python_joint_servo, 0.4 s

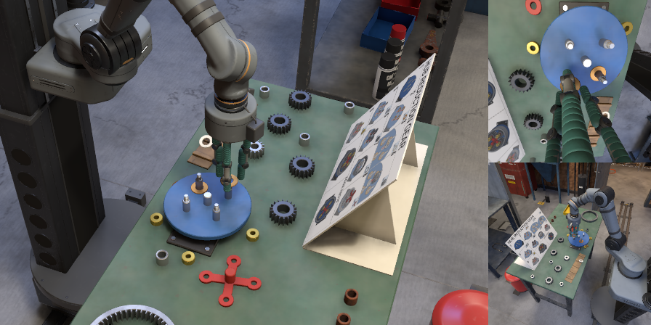R joints 36 -16 22 108 -15 58 13, 507 -212 103, 0 0 -100, -75 -66 0, 36. Torso joints 752. Base. Camera 854 -1175 1135, -22 68 -70, 94 34 3
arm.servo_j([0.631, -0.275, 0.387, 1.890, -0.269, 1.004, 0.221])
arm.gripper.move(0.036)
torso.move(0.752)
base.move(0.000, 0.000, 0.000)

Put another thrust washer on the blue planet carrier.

arm.servo_j([0.631, -0.274, 0.431, 1.940, -0.236, 0.894, 0.253])
arm.gripper.move(0.032)
